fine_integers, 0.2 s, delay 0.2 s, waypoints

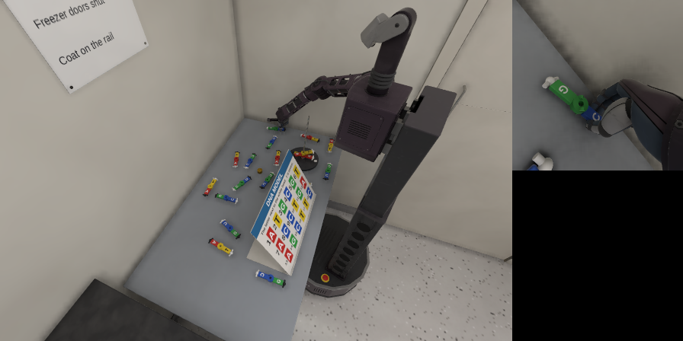R 561 -276 773, 0 0 -100, 47 -88 0, 14, tips 13 24 104, 20 52 105, 6 51 105, -9 34 54, -18 33 49. Base. Camera -70 741 1752, 42 -50 -76, -80 -60 -5
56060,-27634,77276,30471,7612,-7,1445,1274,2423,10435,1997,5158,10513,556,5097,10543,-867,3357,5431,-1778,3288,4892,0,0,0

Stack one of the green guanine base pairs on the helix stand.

56027,-27700,79207,30459,7621,66,144,1449,4498,9774,1808,4330,10227,456,4088,10143,-861,3345,5094,-1665,3257,4625,65,-3,1
